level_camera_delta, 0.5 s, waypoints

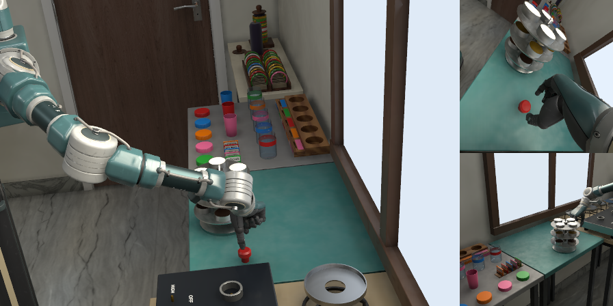R -40 870 1243, 1 100 0, 18 0 98, 29, tips 15 16 124, 15 77 125, 7 43 74, -10 40 66, -22 40 59. Base. Camera 1745, -4 46 89, 100 9 0

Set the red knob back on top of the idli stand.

R499532501500501501497t500503500i500498500m500500500r500500500l500500500 B500500500
